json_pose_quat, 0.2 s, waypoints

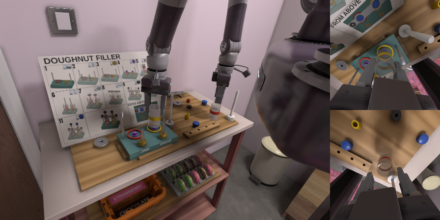R 287 -377 122, 0 0 -100, 29 -96 0, 58. L 446 -91 131, 0 1 -100, -94 -35 0, 45. Base. Camera 148 371 438, 42 -76 -49, -85 -52 7
{"right": {"position": [0.287, -0.377, 0.122], "rotation": [0.001, 0.989, 0.148, -0.001], "gripper": 0.058}, "left": {"position": [0.446, -0.091, 0.131], "rotation": [0.003, -0.820, 0.572, 0.001], "gripper": 0.045}, "base": [0.000, 0.000, 0.000]}

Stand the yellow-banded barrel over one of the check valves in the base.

{"right": {"position": [0.287, -0.376, 0.122], "rotation": [0.001, 0.989, 0.150, -0.001]}, "left": {"position": [0.446, -0.091, 0.118], "rotation": [0.003, -0.820, 0.572, 0.000], "gripper": 0.043}, "base": [0.001, 0.000, 0.001]}
